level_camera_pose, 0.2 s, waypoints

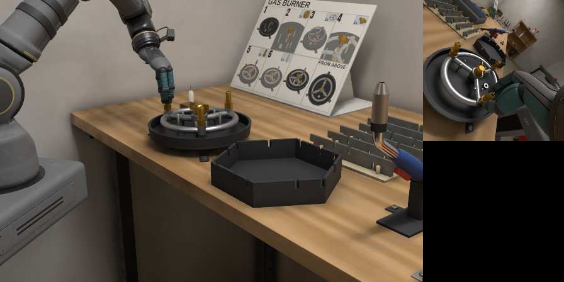R -111 311 1205, 7 100 -3, 41 -5 -91, 15, tips 13 25 104, 16 54 106, 3 50 105. Base. Camera 1255, -1 33 94, 100 2 0
R472578551507600497541495409015t500500500i500500500m500500500 B500500500

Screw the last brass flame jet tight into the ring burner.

R472578551507600498547495412017t499500500i501500499m500503500
